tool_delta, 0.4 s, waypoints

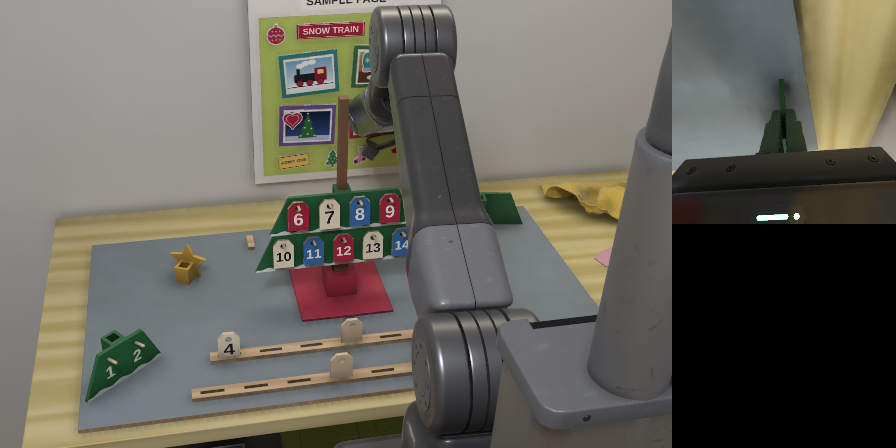R 203 785 1339, 37 93 0, -2 0 100, 5. Base. Camera 838, 1 53 85, 100 -1 0

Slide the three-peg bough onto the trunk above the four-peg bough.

R469485444509500522495
